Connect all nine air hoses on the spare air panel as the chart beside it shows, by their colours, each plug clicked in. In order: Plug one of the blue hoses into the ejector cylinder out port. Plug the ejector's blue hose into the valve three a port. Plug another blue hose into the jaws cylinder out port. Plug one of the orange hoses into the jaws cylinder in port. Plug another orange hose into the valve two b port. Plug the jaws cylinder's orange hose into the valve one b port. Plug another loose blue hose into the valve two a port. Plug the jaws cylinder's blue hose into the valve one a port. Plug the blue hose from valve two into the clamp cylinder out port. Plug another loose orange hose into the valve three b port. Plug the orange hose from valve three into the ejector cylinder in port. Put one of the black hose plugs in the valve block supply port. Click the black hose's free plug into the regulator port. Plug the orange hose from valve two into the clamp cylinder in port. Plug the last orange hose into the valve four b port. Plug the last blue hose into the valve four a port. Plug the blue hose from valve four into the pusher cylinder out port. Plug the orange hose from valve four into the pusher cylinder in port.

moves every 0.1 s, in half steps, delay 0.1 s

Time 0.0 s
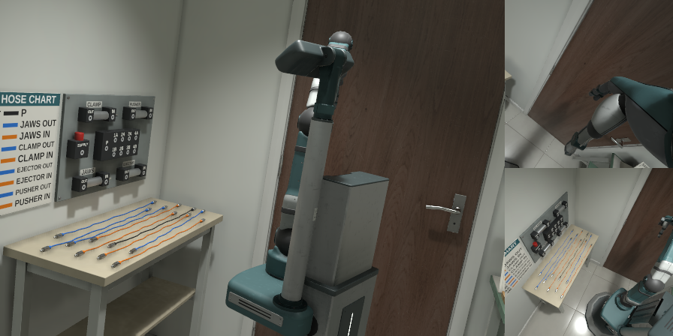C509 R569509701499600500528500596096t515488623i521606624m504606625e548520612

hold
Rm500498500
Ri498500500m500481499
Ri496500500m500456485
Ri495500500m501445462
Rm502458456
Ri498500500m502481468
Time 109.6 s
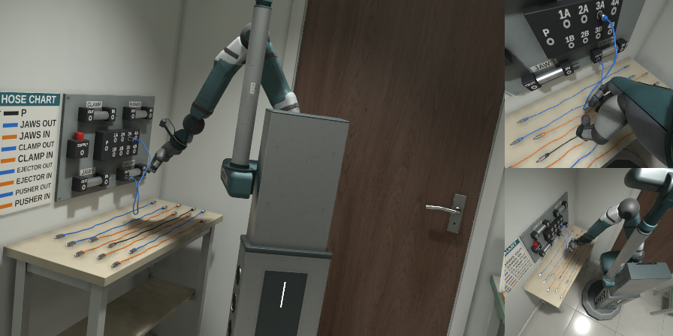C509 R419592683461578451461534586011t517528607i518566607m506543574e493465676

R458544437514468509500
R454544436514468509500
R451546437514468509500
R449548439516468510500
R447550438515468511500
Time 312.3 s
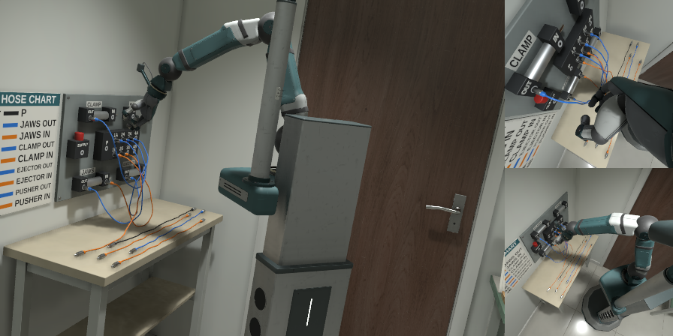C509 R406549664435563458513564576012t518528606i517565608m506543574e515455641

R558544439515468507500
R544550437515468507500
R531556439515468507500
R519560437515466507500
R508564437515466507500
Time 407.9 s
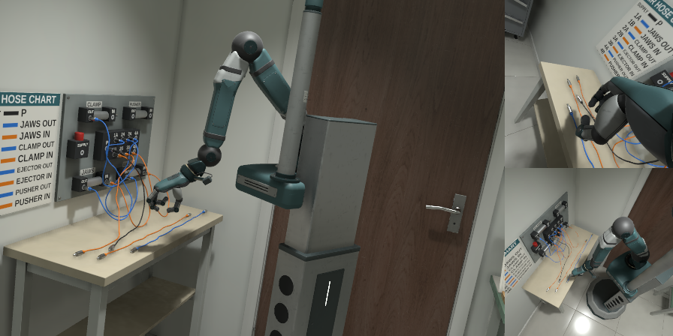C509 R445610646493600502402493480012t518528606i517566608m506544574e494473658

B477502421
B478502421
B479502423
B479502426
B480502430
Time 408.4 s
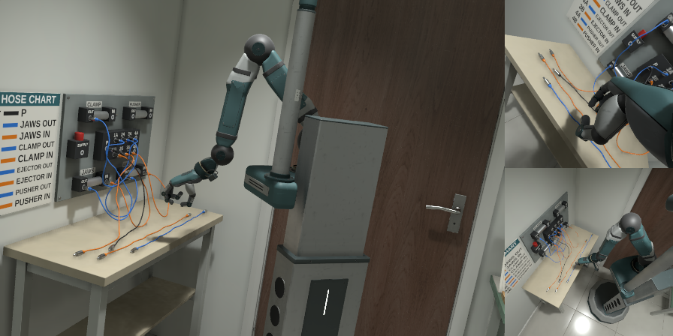C509 R454610669494600504401493510012t518528606i517566608m506544574e505473666

B481501435
B483501440
B485501446
R500500500 B487501453
B489501461
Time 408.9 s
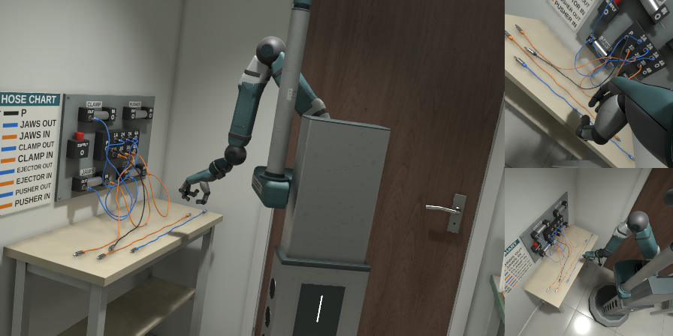C509 R465610685495600506406493533012t518528606i517566608m506544574e513473669

R498500499 B492501470
B495501478
B497501488
R500500500 B500501498
B507501510
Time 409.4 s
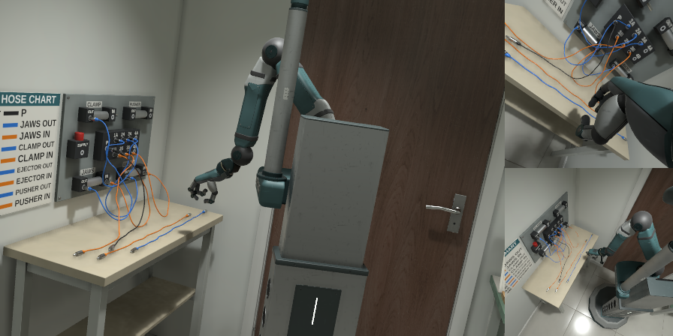C509 R470610690495600506409493541012t518528606i517566608m506544574e516473670

B516501523
R499500502 B525501534
B533502545
B539502555
B543503562
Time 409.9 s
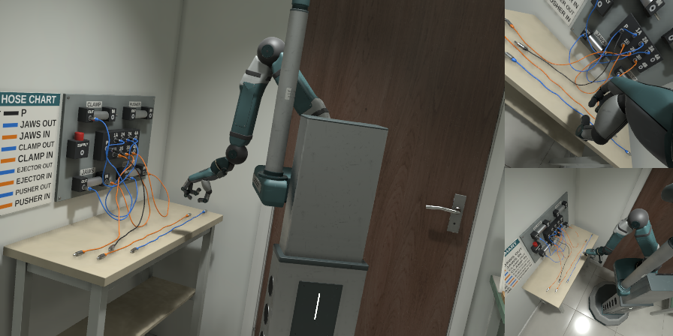C509 R463610688495600506405493530012t518528606i517566608m506544574e511473674

R498500499500500500500 B547503568
B548503569
B547503569
B545503568
B541503561
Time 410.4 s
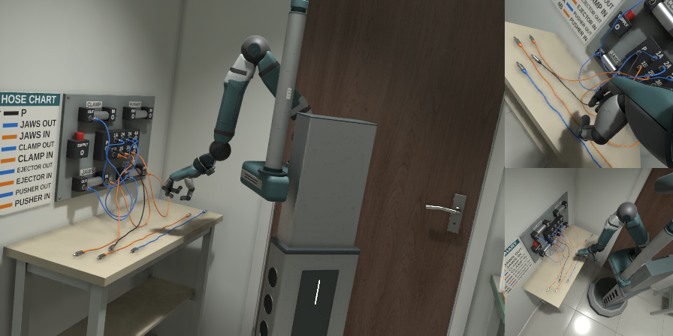C509 R445610684493600504400493501012t518528606i517566608m506544574e494473685

B535502551
B527501540
R502500501 B519501528
B510501515
hold
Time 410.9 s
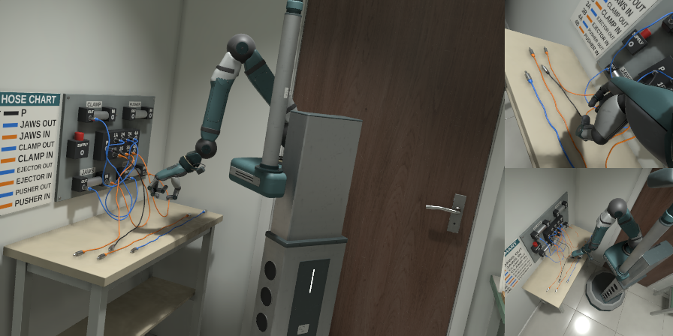C509 R436610679493600503401493485012t518528606i517566608m506544574e485473688

hold
hold
hold
R499500502
hold
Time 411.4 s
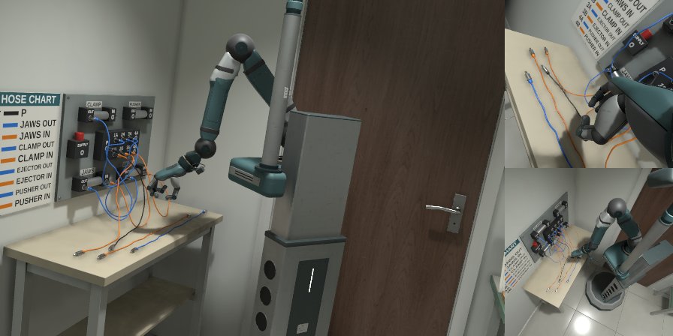C509 R436610679493600503401493485012t518528606i517566608m506544574e485473688

hold
hold
hold
R494506485500498500500
R485512470497496501500
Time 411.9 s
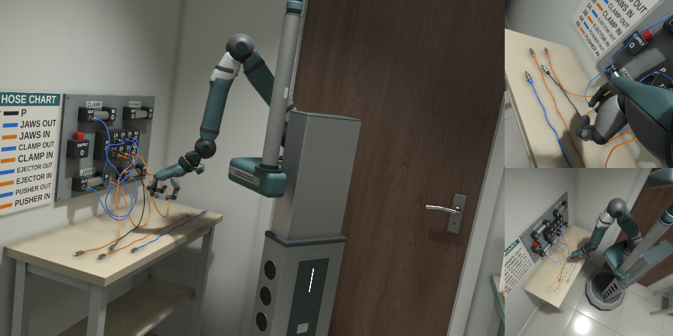C509 R436610679493600503401493485012t518528606i517566608m506544574e485473687

R477518456489502501500
R472522446480510502500
R467526440474514502500
R464530437472516501500
R460532436472518501500
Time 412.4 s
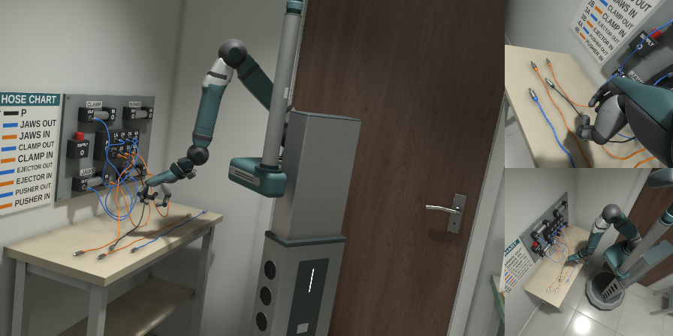C509 R429616665491599488401490493012t518528606i517566608m506544574e478482680

R461532440472518501500
R461534447472518501500
R459536452472520501500
R460538463475518500500
R462536475479516499500
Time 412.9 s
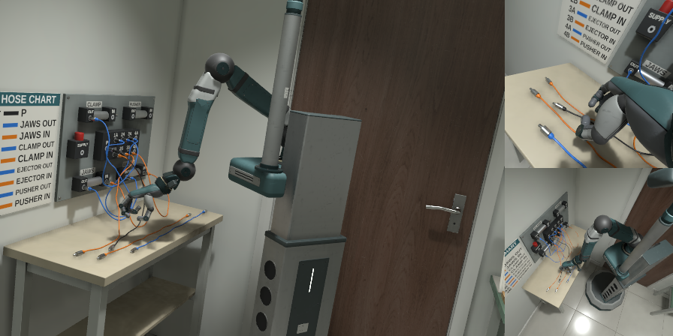C509 R417626649487593464401491513012t518528606i517566608m506544574e469496672

R467530487485512501500
R474524496491508501500
R485514499496504501500
hold
R501500503
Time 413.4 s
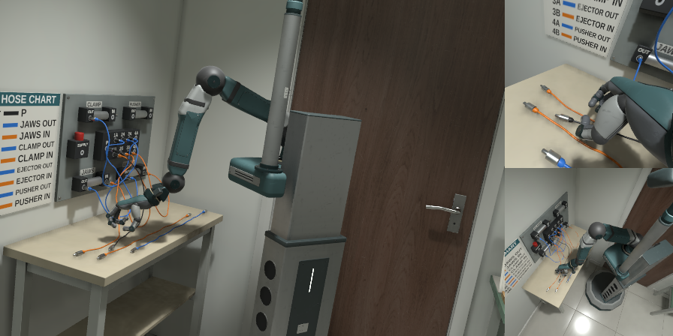C509 R410632646484589457403493522012t518528606i517566608m506544574e466503671

hold
hold
hold
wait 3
R497510489500498500500
R495524477500496500500
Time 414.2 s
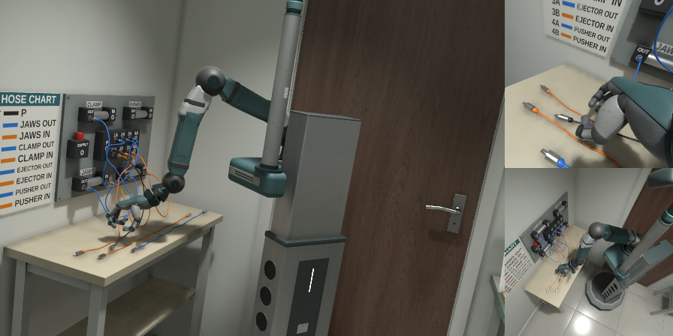C509 R410632646484589457403493522012t518528606i517566608m506544574e466504671

R494536466500494500500
R494542460500492500500
R496542467500494500500
R496536480500496500500
R497526489
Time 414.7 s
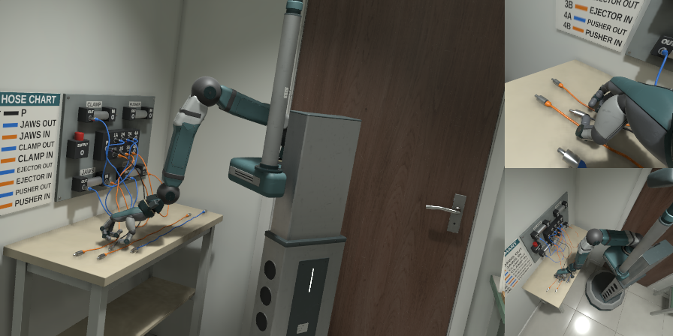C509 R409643637487589456402493516012t518528606i517566608m506544574e463514666

R500518494
hold
hold
Rt500499502
hold
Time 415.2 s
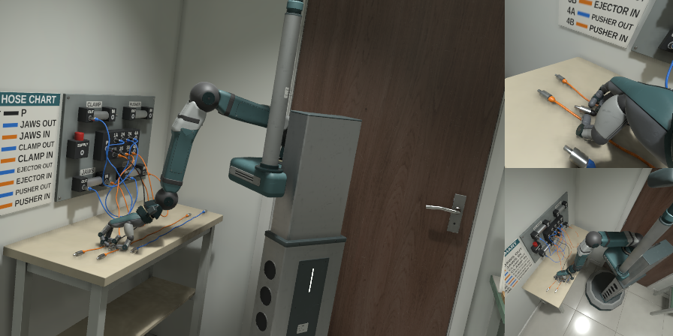C509 R409645636487589456401493516010t518529605i517566608m506544574e463516665

Rt500498503
Rt500503502i501495500
hold
Rt500503501i500495500
Rt499498501i500495500
Rt499497501i500495500
Ri501495500
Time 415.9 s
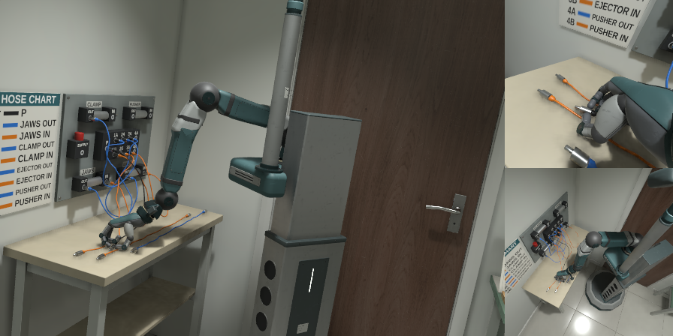C509 R409645636487589456401493516005t518531605i518559608m506544574e463516665

Ri501495500
Ri501495500
Rt500501501i500498499
Rt500507499i501493495m500500498
Rt501513496i502488492m500500497
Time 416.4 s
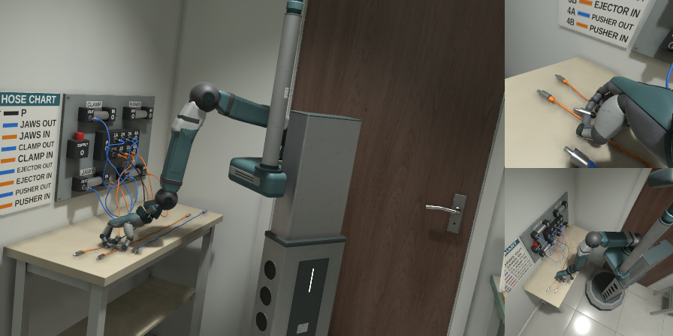C509 R409645636487589456401493516004t518531605i519555608m506544574e463516665

Rt501514494i503486491m500500497
Rt500514493i503484490m500500497
Rt500514493m500500497
Rm500500497
Ri503483489m500500497
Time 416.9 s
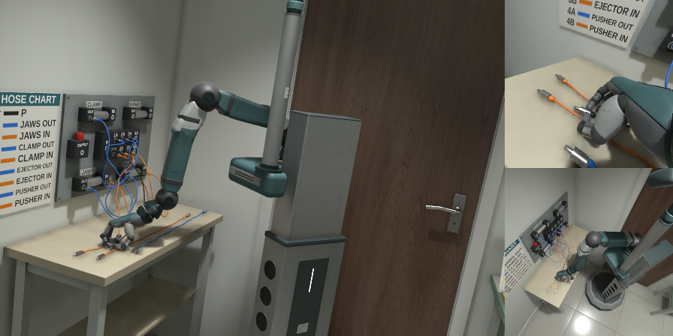C509 R409645636487589456401493516002t519533606i519556609m506544569e463516665

hold
Rm499496501
hold
hold
Rm500497502
Rm500497503
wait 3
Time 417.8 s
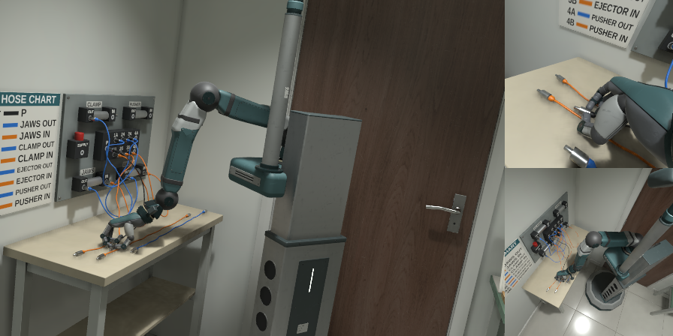C509 R409645636487589456401493516000t519533606i519556609m505537572e463516665

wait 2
R505500497500498500500
R514488496
R522468497497502497500
R526452498492508493500
R522448503485516487500
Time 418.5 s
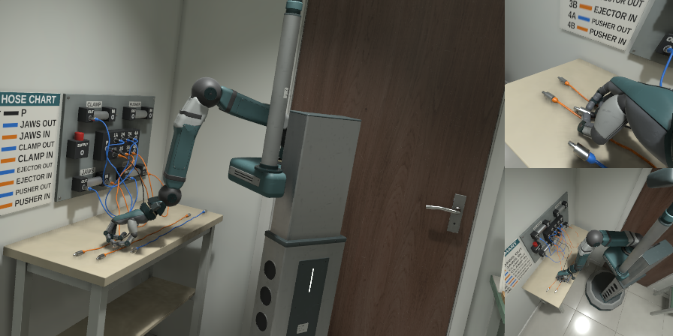C509 R412640635488588454402495517000t518533607i519556609m505537572e465512665

R513448506482522484500
R505448510481526481500
R502450513481528481500
R499450515483528482500
R497450516483528482500
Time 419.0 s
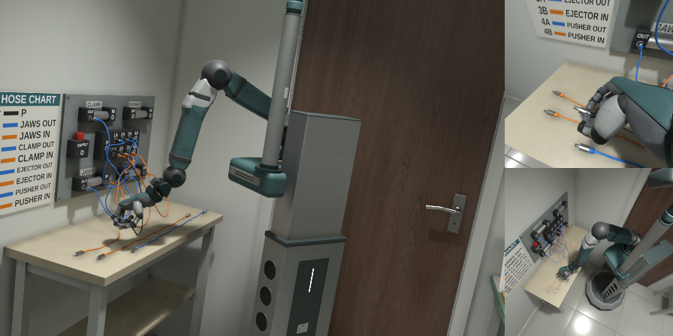C509 R415624638489580441410517540000t518533607i519556609m505537572e471495668

R494452517484528484500
R490454518484528484500
R489454520484530484500
R487454521484530484500
R485456520484530484500
